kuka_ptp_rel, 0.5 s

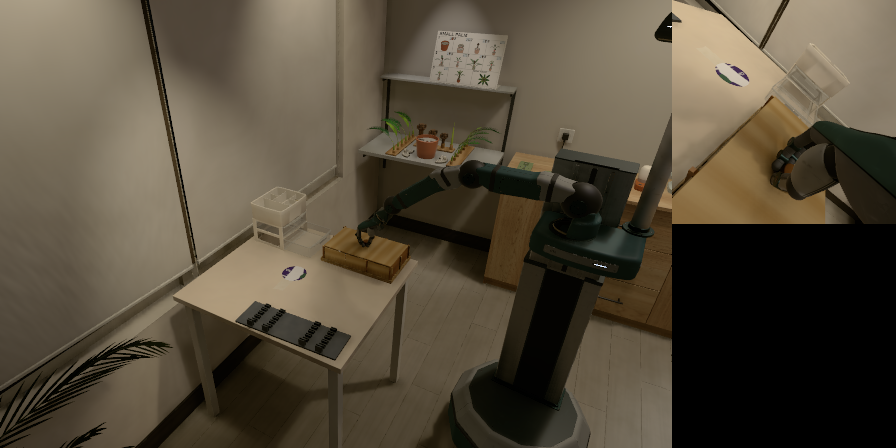R joints 88 83 48 15 1, 98 -737 89, 1 5 -100, 2 -100 -5, 7, tips 15 41 123, 23 56 124, 6 70 124. Torso joints 756. Base. Camera 1518 92 1151, -71 -49 -51, -57 82 0

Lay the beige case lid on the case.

PTP_REL {A1 -0.08, A2 0.83, A3 -1.07, A4 0.27, A5 0.07}
GRIP(0.0)
